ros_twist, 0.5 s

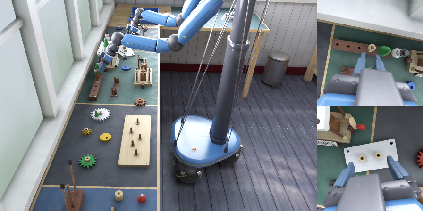R 606 -348 904, 42 12 -90, 29 -96 0, 94. L 712 170 945, 49 0 -87, -1 -100 0, 27. Base. Camera 398 1642 1774, -2 -80 -59, -100 0 3

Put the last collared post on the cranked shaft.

right_twist: {linear: {x: 0.000, y: 0.000, z: 0.000}, angular: {x: 0.00, y: 0.00, z: 0.00}}
right_gripper: {position: 0.094}
left_twist: {linear: {x: 0.010, y: -0.001, z: -0.022}, angular: {x: 0.00, y: -0.01, z: 0.00}}
left_gripper: {position: 0.027}
cmd_vel: {linear: {x: 0.000, y: 0.000}, angular: {z: 0.000}}
